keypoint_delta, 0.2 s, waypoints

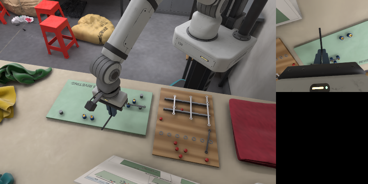R -83 569 364, 0 100 0, -90 0 44, 4. Base. Camera 650, 2 77 63, 100 -2 0

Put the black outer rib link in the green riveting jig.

R456500505492501499506501505 B500500500
